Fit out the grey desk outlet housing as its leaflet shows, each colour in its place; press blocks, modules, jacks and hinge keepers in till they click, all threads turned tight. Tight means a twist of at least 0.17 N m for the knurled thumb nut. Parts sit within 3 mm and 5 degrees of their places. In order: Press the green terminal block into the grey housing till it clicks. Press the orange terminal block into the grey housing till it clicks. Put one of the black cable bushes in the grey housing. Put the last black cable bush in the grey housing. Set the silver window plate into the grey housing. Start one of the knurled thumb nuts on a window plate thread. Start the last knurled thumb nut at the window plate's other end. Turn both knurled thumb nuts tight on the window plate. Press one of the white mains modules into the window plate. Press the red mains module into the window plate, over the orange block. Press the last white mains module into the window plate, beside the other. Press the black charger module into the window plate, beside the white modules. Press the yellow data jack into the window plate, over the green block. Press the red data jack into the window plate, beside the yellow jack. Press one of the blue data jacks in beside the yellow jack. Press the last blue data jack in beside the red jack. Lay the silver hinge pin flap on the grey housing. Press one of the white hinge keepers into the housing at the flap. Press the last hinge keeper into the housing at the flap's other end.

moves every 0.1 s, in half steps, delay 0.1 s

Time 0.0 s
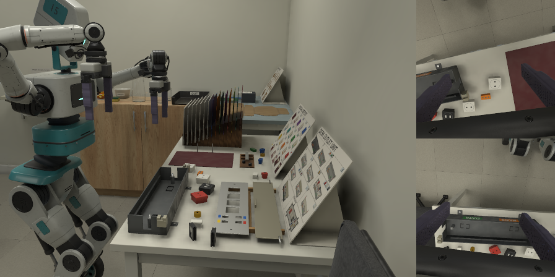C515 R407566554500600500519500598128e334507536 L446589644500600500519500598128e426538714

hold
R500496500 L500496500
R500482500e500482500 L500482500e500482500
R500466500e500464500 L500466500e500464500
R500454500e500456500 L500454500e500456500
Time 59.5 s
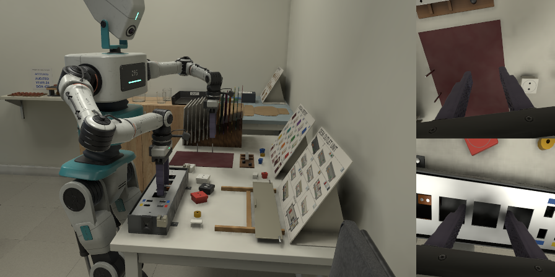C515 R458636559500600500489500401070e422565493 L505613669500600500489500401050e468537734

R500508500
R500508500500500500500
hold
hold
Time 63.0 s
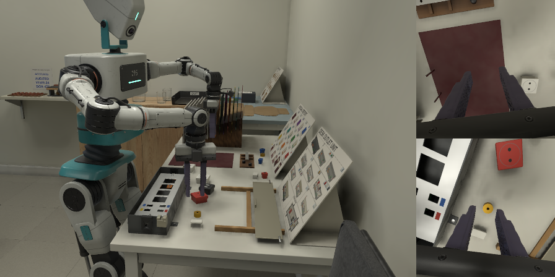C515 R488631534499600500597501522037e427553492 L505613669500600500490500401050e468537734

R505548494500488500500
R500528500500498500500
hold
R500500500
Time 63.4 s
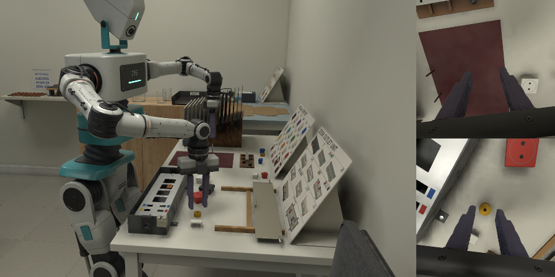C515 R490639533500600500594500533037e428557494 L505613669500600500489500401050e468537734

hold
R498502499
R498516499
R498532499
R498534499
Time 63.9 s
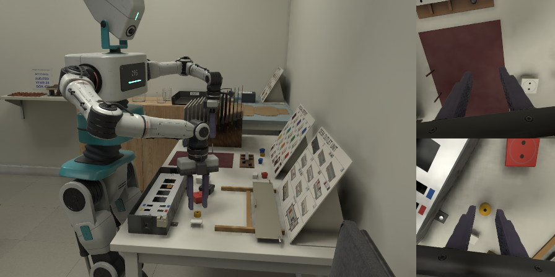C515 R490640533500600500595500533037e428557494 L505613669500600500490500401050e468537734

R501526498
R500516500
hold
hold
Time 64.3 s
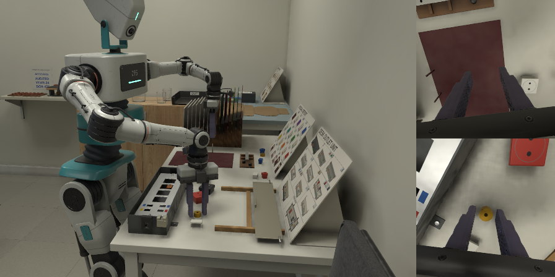C515 R490646532500600500594500533037e428560494 L505613669500600500490500401050e468537734

R502500501500498500463
hold
R500500500
hold
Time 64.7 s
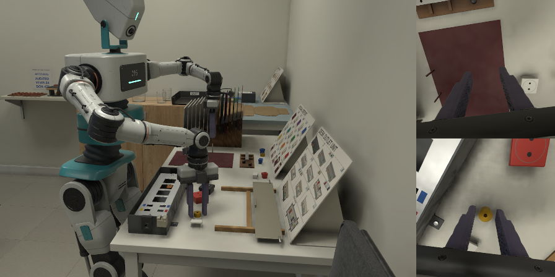C515 R490646533500600500594500534037e428560495 L505613669500600500490500401050e468537734

hold
hold
hold
hold
hold
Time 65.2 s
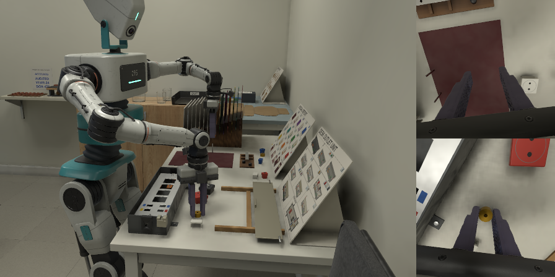C515 R490646533500600500594500534024e428560495 L505613669500600500490500401050e468537734

hold
R500466500
R498432499
R493412497
R483412490500496500500
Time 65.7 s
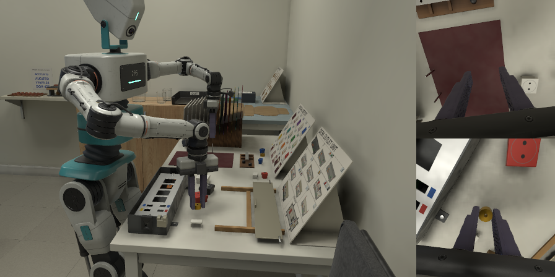C515 R489637532500600500594500534024e427557493 L505613669500600500490500401050e468537734

R458428476500488500500
R433452464499482502500
R420476455501480503500
R417492451501478503500
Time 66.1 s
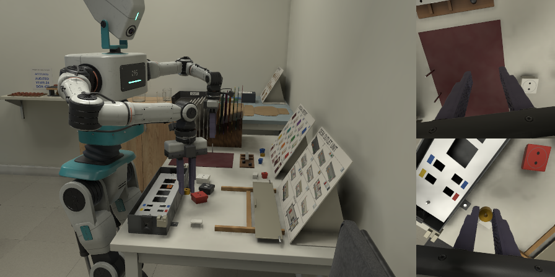C515 R479623526501600500590499543024e418550486 L505613669500600500489500401050e468537734

R414502452499478502500
R416508453499478502500
R425522457499480502500
R437536465500484500500
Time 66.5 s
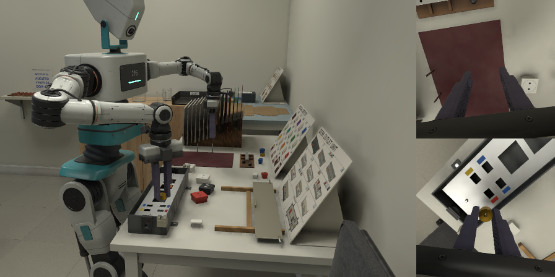C515 R460624516501600500582500557024e397546480 L505613669500600500490500401050e468537734

R459542478500490500500
R481538489499494502500
R495524496
R500508500
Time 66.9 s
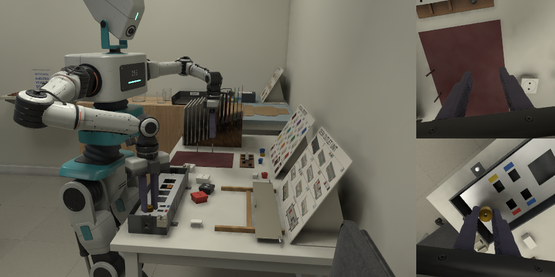C515 R453632511500600500578500563024e388547479 L505613669500600500490500401050e468537734

hold
hold
R501504498
R503508499
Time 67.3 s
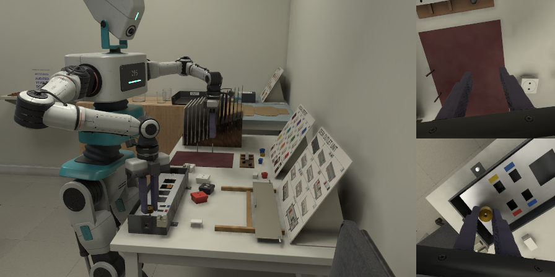C515 R453633512500600499578500563024e388547479 L505613669500600500490500401050e468537734

R503510499
R501508498501500498500
R500508500
R500510500
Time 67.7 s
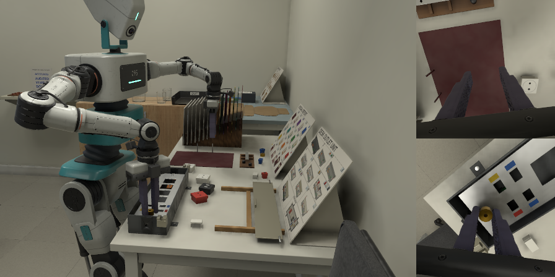C515 R453635511501600500578500563024e388547479 L505613669500600500489500401050e468537734

hold
R500502500
hold
hold
L522504510498472499487
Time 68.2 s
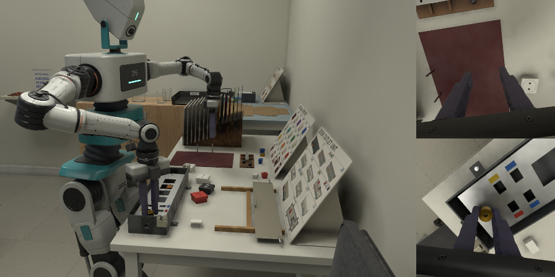C515 R453636511501600500578500563024e388548479 L505613669500600500489500401050e468537734

L543508521499442497500
L556510527498426495500
L560510527498420495500e502496496
L561510529497418496500
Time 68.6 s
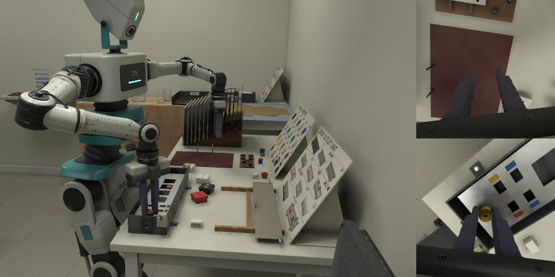C515 R453636511500600500578500563024e388548479 L513614673502600499526499403037e468537734

L562510528495418496500
L560512529495418496500
L561510529496418494500
L561510529495418496500
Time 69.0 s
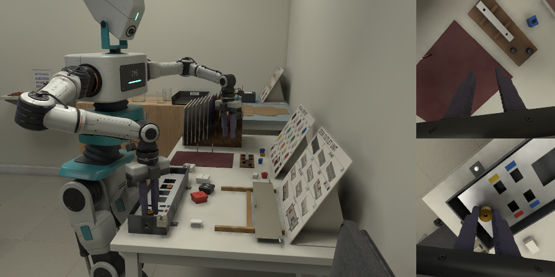C515 R453636511501600500578500563024e388548479 L526617679505600498578495437037e470538732

L561510529494418495500e513500491
L561510529492418494500e514500489
L561510529491418496500e515502487
L560510529491418496500e520504481
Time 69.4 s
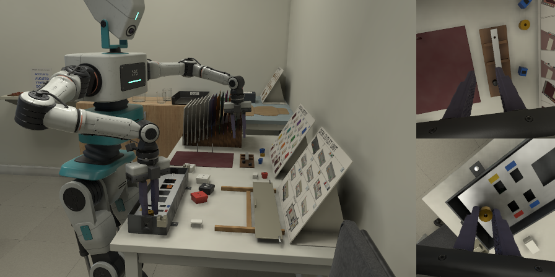C515 R453636511501600500578500563024e388548479 L541619687510600498599490504037e474538729

L561510529491418496500e521504479
L561510529491420496500
L561512529490420497500
L560516529488418497500
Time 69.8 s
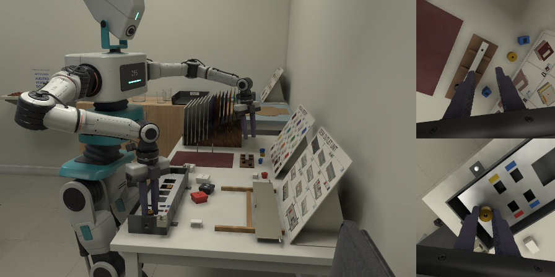C515 R453636511501600500578500563024e388548479 L555622693513599498578491562037e479540723

L560524529488420497500
L556542527488426497500
L547556522491436496500
L529558514495462497500e522526464
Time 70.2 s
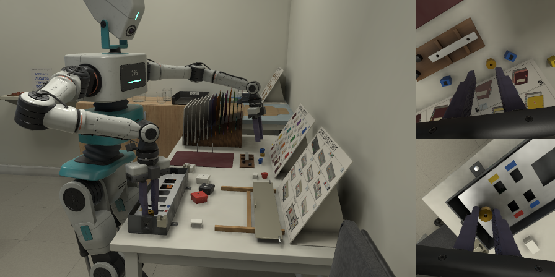C515 R453636511501600500578500563024e388548479 L566627699515599497536497593037e484544717

L513548504497486496500
L504528502
L502508501501500498500
L500500500
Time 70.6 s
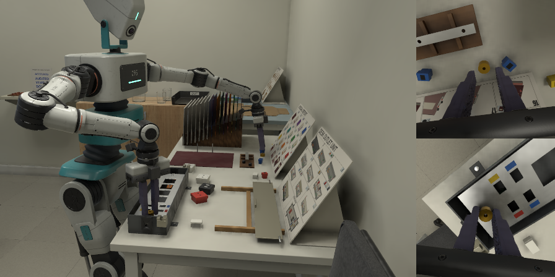C515 R453636511501600500578500563024e388548479 L570637701518598497518500598037e487549711

hold
L500504500
L499520497
L499536493499500502500
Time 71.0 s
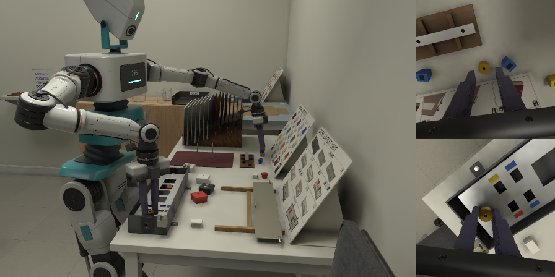C515 R453636511501600500578500563024e388548479 L570638701518598497518499598037e487550711

L501536494
L503530499
L503518499
L503508499
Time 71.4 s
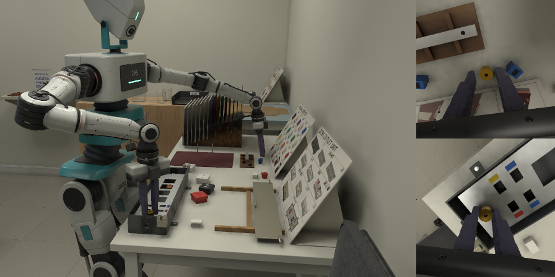C515 R453636511501600500578500563024e388548479 L570645700517599497518500598037e488553708

hold
hold
L500500500500500500463
hold
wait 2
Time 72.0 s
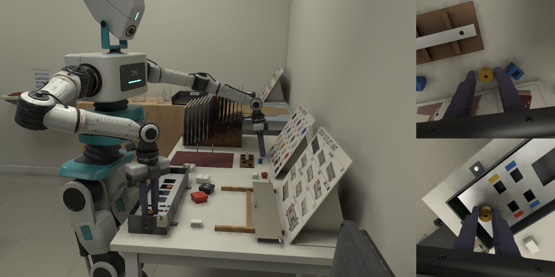C515 R453636511501600500578500563024e388548479 L570646700517599497518500598037e489554707

hold
hold
hold
hold
L500462500
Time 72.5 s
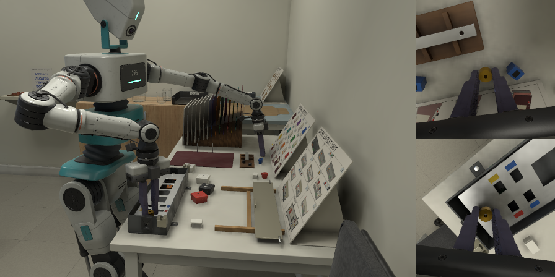C515 R453636511501600500578500563024e388548479 L570646700517599497518500598024e489554707

L498424499
L489404490
L475410477499496502500e480446541
L454434458499492502500
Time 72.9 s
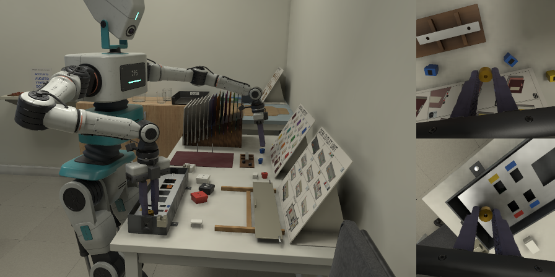C515 R453636511500600500578500563024e388548479 L569630698518598497518500598024e486547713

L431462440499490502500
L422482432499488502500
L419494428499486502500
L420502426499488502500
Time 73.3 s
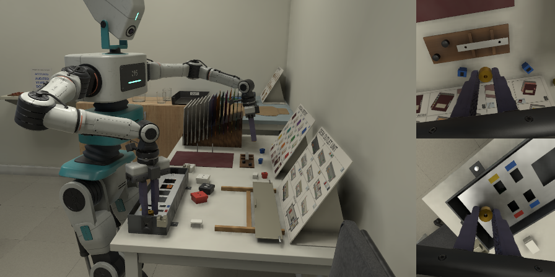C515 R453636511501600500578500563024e388548479 L554622685518598499509500600024e480540723

L420502426499488502500e495492506
L419502428500486504500e502492501
L420502426499488502500e508496493
L419502428499488502500e508500488
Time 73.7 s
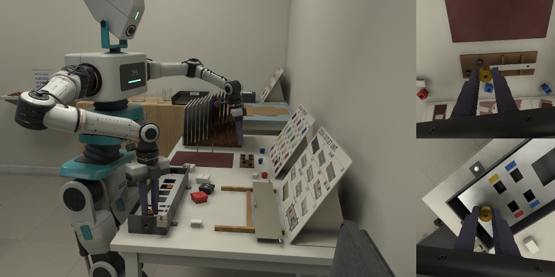C515 R453636511501600500578500563024e388547479 L537622669517599501499499600024e478538725

L419498428499486502500e516498481
L419500428499486502500e522500473
L422500427499488502500e527500466
L422502427499488502500e531502457
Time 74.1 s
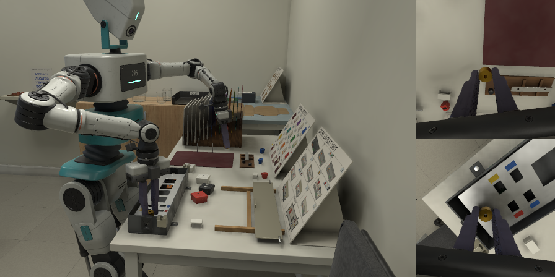C515 R453636511501600500578500563024e388548479 L519622653517598502490499599024e481538721

L420500426499488502500
L419500428499488502500
L421500429500486500500
L421500429500486500500
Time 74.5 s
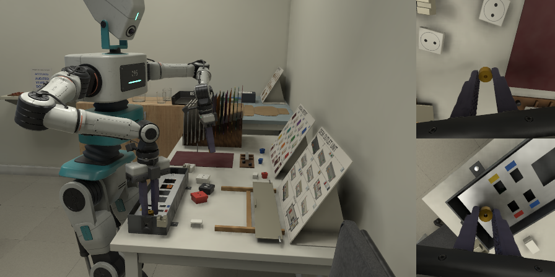C515 R453636511501600500578500563024e388548479 L501622637517599504480500598024e489539710

L419500428499488502500e533508412
L420500426499488502500e530504401
L422500427500486500500
L421502429500486500500
